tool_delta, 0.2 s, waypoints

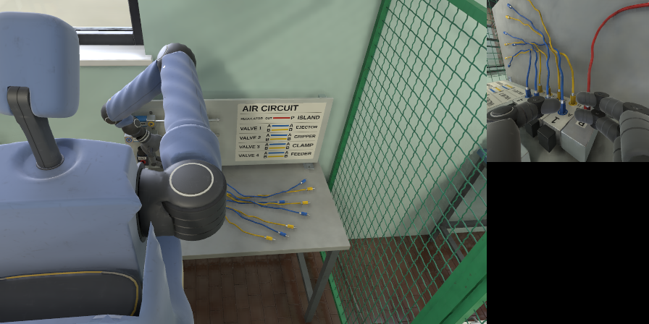R -261 1137 1232, 57 81 13, -82 57 -1, 23, tips 0 -23 159, 15 22 160, -15 22 160. Base. Camera 1289, 3 68 74, 100 -5 0

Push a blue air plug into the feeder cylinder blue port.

R502454529495505507500t500500500i500501500m500500500 B500500501
